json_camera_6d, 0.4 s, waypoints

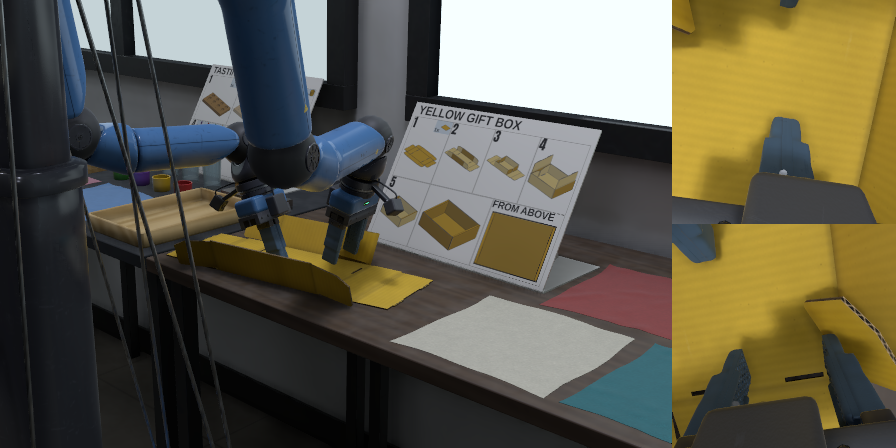R 9 48 1617, -23 88 41, 55 -24 80, 59. L -104 63 1638, 31 95 7, -54 24 -80, 0. Base. Camera 553, 1 -96 -29
{"right": {"position": [0.009, 0.048, 1.617], "rotation": [-0.806, -0.408, 0.429, 0.547, -0.238, 0.802], "gripper": 0.059}, "left": {"position": [-0.104, 0.063, 1.638], "rotation": [0.780, -0.211, -0.590, -0.544, 0.240, -0.804], "gripper": 0.000}, "base": [0.000, 0.000, 0.000]}

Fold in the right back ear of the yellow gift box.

{"right": {"position": [0.011, 0.050, 1.620], "rotation": [-0.805, -0.408, 0.429, 0.548, -0.236, 0.803], "gripper": 0.059}, "left": {"position": [-0.104, 0.072, 1.641], "rotation": [0.781, -0.202, -0.591, -0.547, 0.236, -0.803], "gripper": 0.000}, "base": [0.000, 0.000, 0.000]}
